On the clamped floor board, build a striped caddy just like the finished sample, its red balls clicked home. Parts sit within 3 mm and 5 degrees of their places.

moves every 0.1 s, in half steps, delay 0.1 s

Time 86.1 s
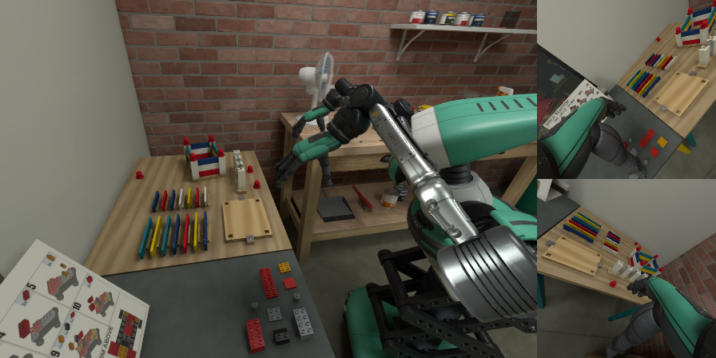C530 R543594484499600500400499508096t515488623i521606624m504606625r487607622l472604602e639575516 L522581379500600500600500491096t515512623i521394624m504394625r487393622l472396602e572565301

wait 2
Ri501500500r500489501l500498501
Ri502500500m501500500r500458494l502476507
Rm502500500r502436467l506446496
Rm502500500r503447447l507438468
Ri501500500r502475452l504460454
hold
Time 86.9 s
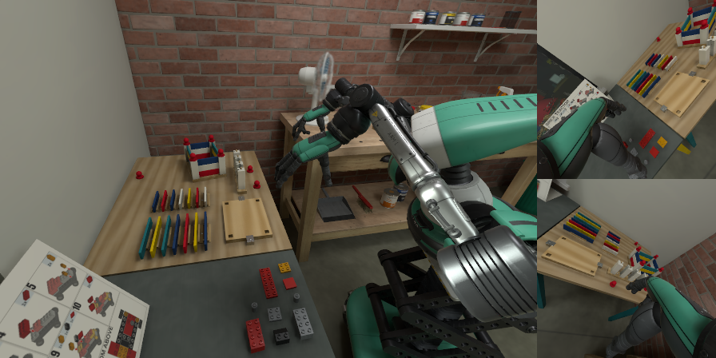C530 R543594484499600500400499508096t515488623i523606624m506606625r489544593l477552599e639575516 L522581379500600500600500492096t515512623i521394624m504394625r487393622l472396602e572565301

Rl501500485
Rr500500498l501500497
R502492499l501500498 L502492499e494502505
R504476500501500502500e504480500 L504476498501500502500e484508507
R506458499l500500498e511458500 L506458499e483500512
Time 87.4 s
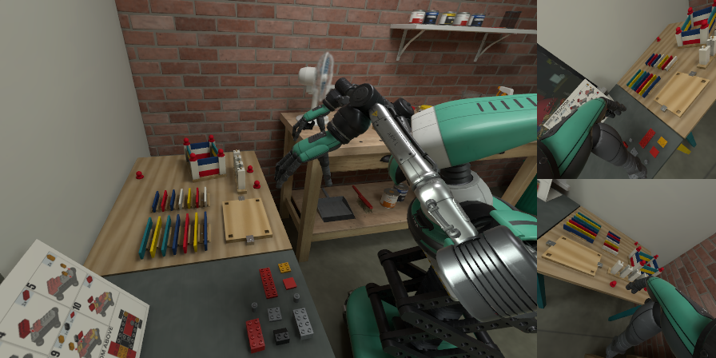C530 R543593483500600500400500508096t515488623i524605624m506606625r490540567l479539563e640574516 L522580379500600500600500492096t515512623i521394624m504394625r487393622l472396602e571565302

R506448499l500500498e511438495 L506448499e488490516
R504442498e512430492 L504442500e490484522
R500452500e510438493 L499454498e495482518
R498464501e509446496 L497464499e499482512
R498466501e509448496 L497466499e501482513
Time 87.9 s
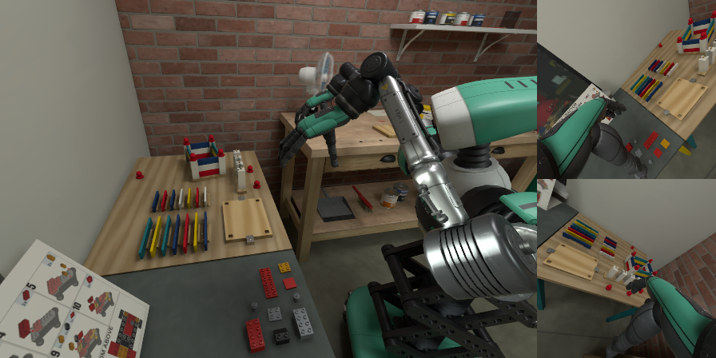C530 R544578483499600500400499508096t515488623i524605624m506606625r490540567l478539560e643556514 L523565379499600500600501491096t515512623i521394624m504394625r487393622l472396602e568561306

R498464501e509446496 L498466501e499482513
R500466500e506446495 L500468500e500484515
R497470499e505448498 L498470501e499488518
R496482500500500500500e502456499 L496484500499500498500e497498517
R496496502 L494500501e495512513
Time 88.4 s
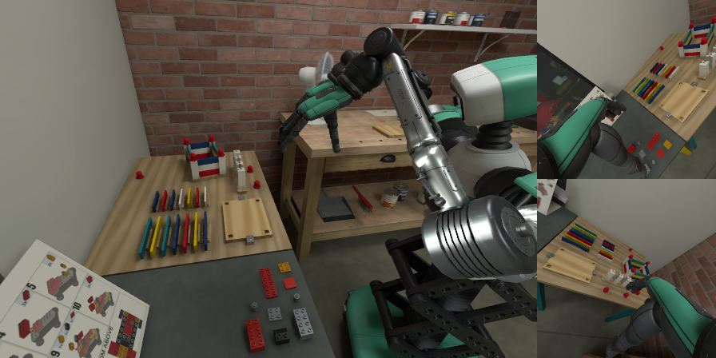C530 R543570483499600500400499508096t515488623i524605624m506606625r490540567l478539560e644543513 L523557379499600500600501491096t515512623i521394624m504394625r487393622l472396602e568558310

R498504501 L496506500e493516510
Le497504503
R500496500500500500500
R502494499
B500499500
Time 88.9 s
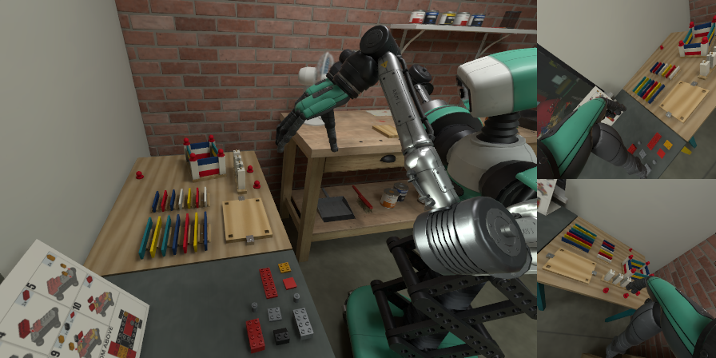C530 R542570484500600500400500508096t515488623i524605624m506606625r490540567l478539560e644541513 L522557379500600500600500491096t515512623i521394624m504394625r487393622l472396602e567559311

B504495501
B510488504
B515480506
B520473508
B526467509
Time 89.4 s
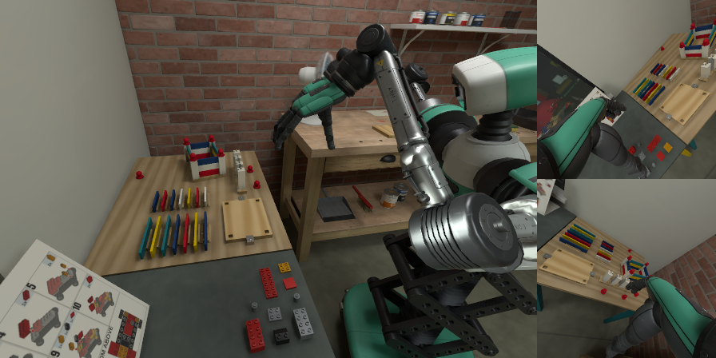C530 R539569487499600501400499507096t515488623i524605624m506606625r490540567l478539560e639541518 L519557382500600500600500492096t515512623i521394624m504394625r487393622l472396602e565559316

B531462511
B534458513
B536454514
B538452514
B539451514
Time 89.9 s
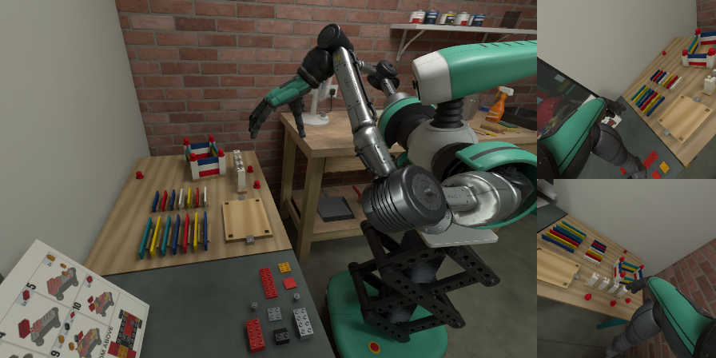C530 R516570507499600500400499502096t515488623i524605624m506606625r490540567l478539560e613541545 L502557401500600500600500497096t515512623i521394624m504394625r487393622l472396602e550559339

B539450514
B538452514
B536455513
B533459512
B529463511
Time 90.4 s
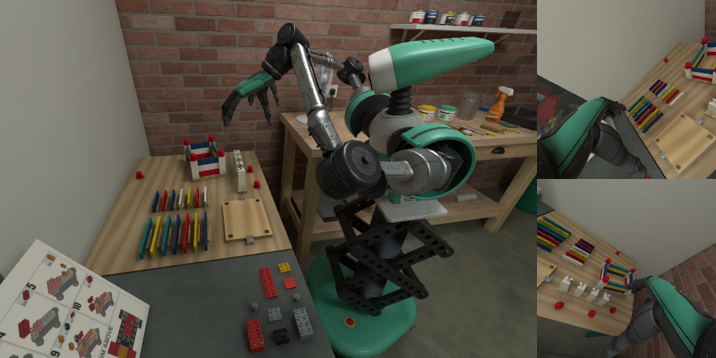C530 R491570527500600500400500497096t515488623i524605624m506606625r490540567l478539560e587541569 L483557421500600500600500502096t515512623i521394624m504394625r487393622l472396602e534559360

B524469509
B519476507
B513483505
B507490503
hold
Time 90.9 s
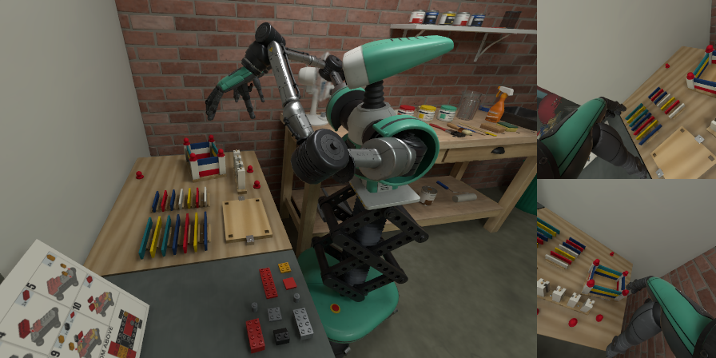C530 R478570537500600500400500494096t515488623i524605624m506606625r490540567l478539560e574541580 L472557431500600500600500505096t515512623i521394624m504394625r487393622l472396602e527559370

hold
hold
hold
hold
hold
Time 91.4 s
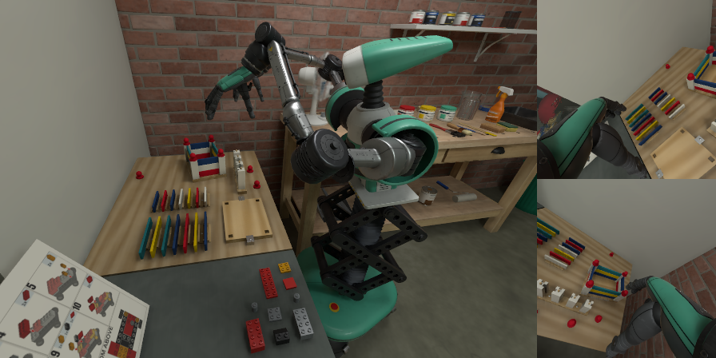C530 R478570537499600500400499494096t515488623i524605624m506606625r490540567l478539560e574541580 L472557431500600500600500505096t515512623i521394624m504394625r487393622l472396602e527559370

hold
hold
E502507
E508527
E516553
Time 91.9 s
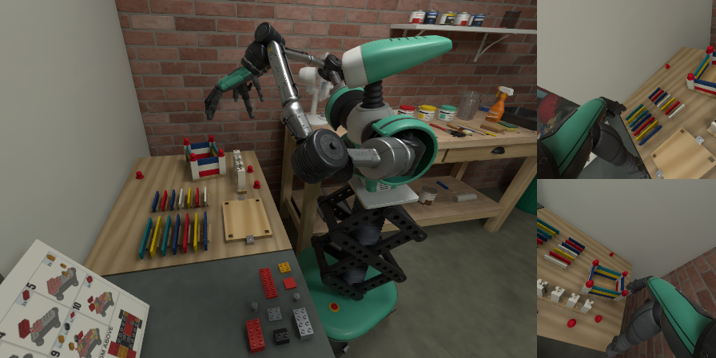C530 R478570537499600500400499494096t515488623i524605624m506606625r490540567l478539560e574541580 L472557430500600500600500505096t515512623i521394624m504394625r487393622l472396602e527559370

E521569
E519565
hold
hold
hold
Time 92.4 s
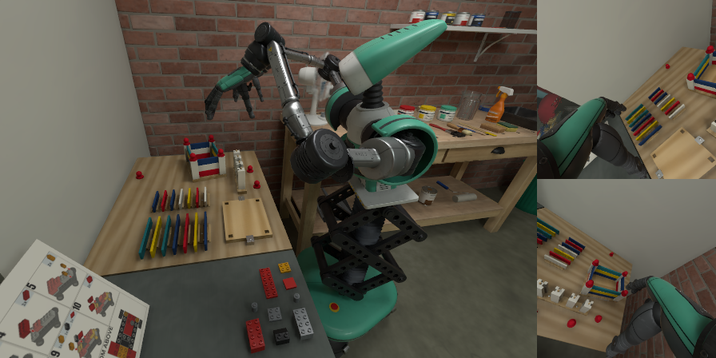C530 R478570537499600500400499494096t515488623i524605624m506606625r490540567l478539560e574541580 L472557431500600500600500505096t515512623i521394624m504394625r487393622l472396602e527559370

hold
hold
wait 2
R509514496
R519532492
R526554489500500498500
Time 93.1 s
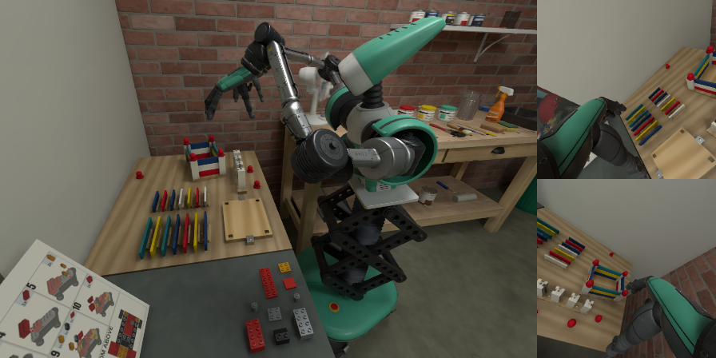C530 R479571536499600500400499494096t515488623i524605624m506606625r490540567l478539560e575542581 L472557430500600500600500505096t515512623i521394624m504394625r487393622l472396602e527559370

R530570488
R523572492
R513564495
R509562494e504542509
R509566494e518496501
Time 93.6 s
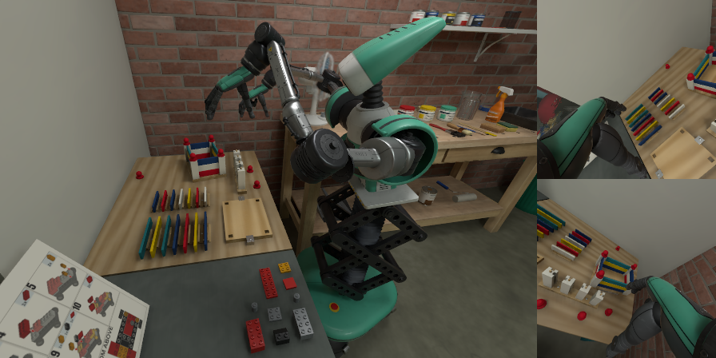C530 R485590534500600500400500494096t515488623i524605624m506606625r490540567l478539560e576561586 L472557431500600500600500505096t515512623i521394624m504394625r487393622l472396602e527559370

R512568498
R510560498
R506546499
R504526499
R502510500
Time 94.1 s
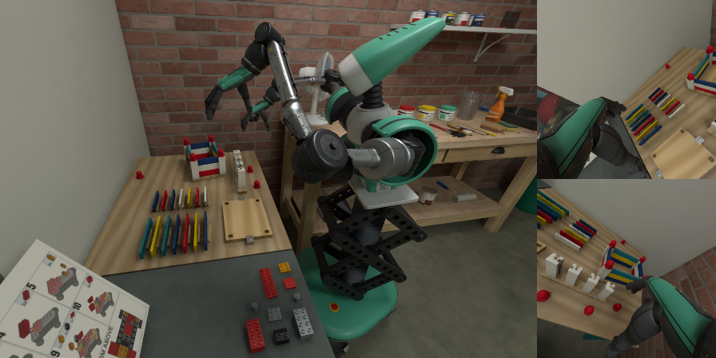C530 R487605533500600500400500494096t515488623i524605624m506606625r490540567l478539560e580556586 L472557431500600500600500505096t515512623i521394624m504394625r487393622l472396602e526559370

hold
R500498500
hold
Re499516504
Re495534507
Re493536505
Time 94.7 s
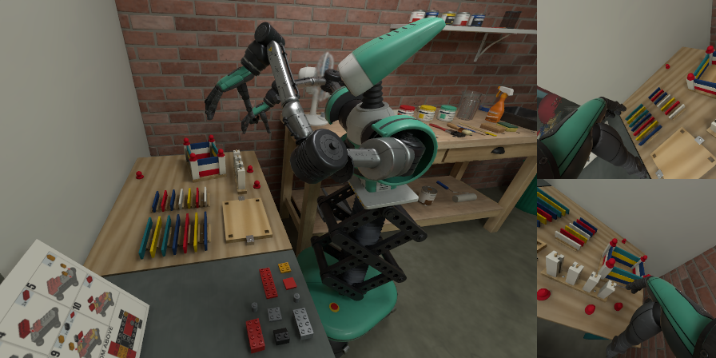C530 R487606533500600500400500494096t515488623i524605624m506606625r490540567l478539560e580558586 L472557431500600500600500505096t515512623i521394624m504394625r487393622l472396602e527559370

Re495534505
hold
Re496520503
hold
Re496516503
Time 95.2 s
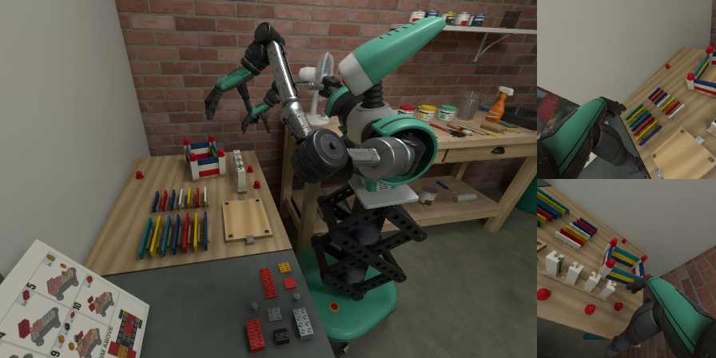C530 R487606533500600500400500494096t515488623i524605624m506606625r490540567l478539560e578566587 L472557431500600500600500505096t515512623i521394624m504394625r487393622l472396602e527559370

hold
Re496512503
hold
Re498512500 Le502500500
hold
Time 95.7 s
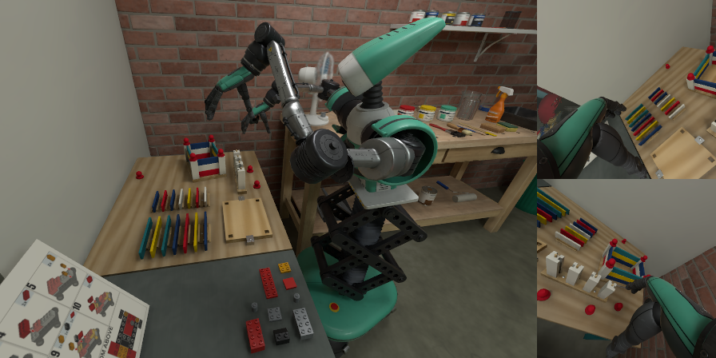C530 R487606533500600500400500494096t515488623i524605624m506606625r490540567l478539560e578568587 L472557431500600500600500505096t515512623i521394624m504394625r487393622l472396602e526559370

hold
Re498508500 Le502500500
hold
hold
hold
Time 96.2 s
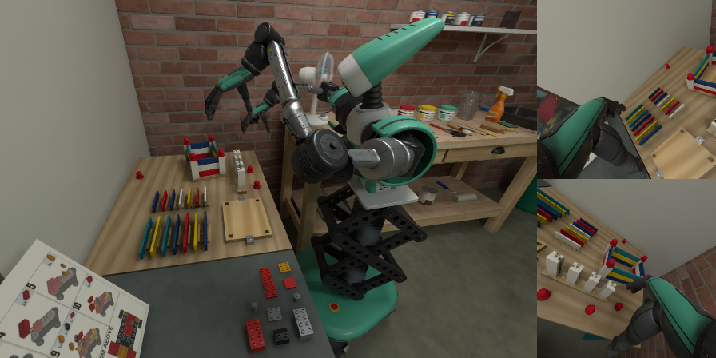C530 R487606533500600500400500494096t515488623i524605624m506606625r490540567l478539560e577570588 L472557431500600500600500505096t515512623i521394624m504394625r487393622l472396602e527559370

hold
Re498502502
hold
hold
Re498500502
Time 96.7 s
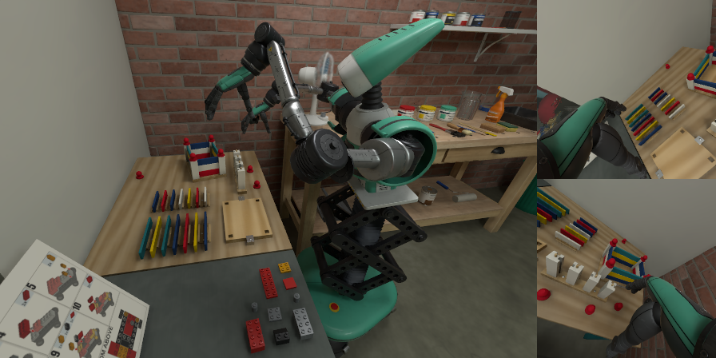C530 R487606533500600500400500494096t515488623i524605624m506606625r490540567l478539560e577571588 L472557431500600500600500505096t515512623i521394624m504394625r487393622l472396602e527559370

hold
hold
R484506493500496500500t500502500i500496501m500498500 L517504481e517494472
R467514486500490500500t500507501i500490501m500493500 L533510459e538490442
R449526477500484500500t500511501i500486501m500488500 L548514442e557486424
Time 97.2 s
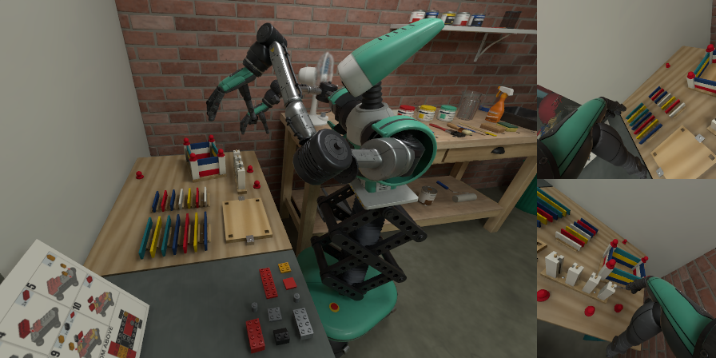C530 R483607532500600500400500490096t515490623i524601625m506604625r490540567l478539560e573571587 L476558426500600500600500505096t515512623i521394624m504394625r487393622l472396602e531558364

R436538471498482500500t500515501i500488500m500488500 L556516432500500500500e574482417
R432540472498484500500t500512500i500489500m500488500 L560514430e581488420
R436538475500488502500t500512500i500489500m500488500 L560518430e575508431
R450528483t500513500i500488500m500488500 L560518430
R465518488t500506500i500495500m500488500 L560516430
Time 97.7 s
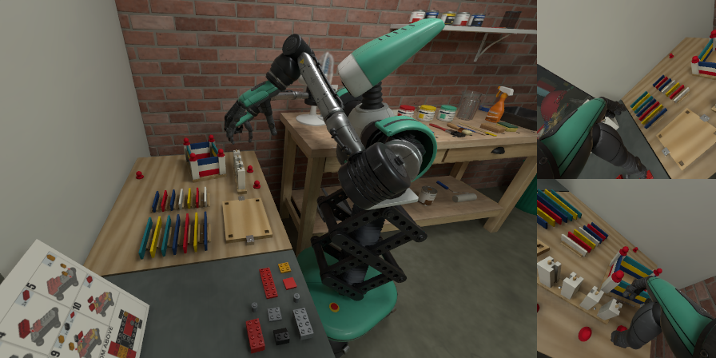C530 R468616525501600500402501478062t515508624i524583626m506586625r490540567l478539560e559575584 L490562410500600500600500505096t515512623i521394624m504394625r487393622l472396602e547557347

R484508493t500504500i500495500m500495500 L560516430
R497502496t500503500m500495500 L562516427
L562516427
Rt500499500m500499500 L560518430
Rt500507499i500495499m500496499r500500498l501500499 L558518430
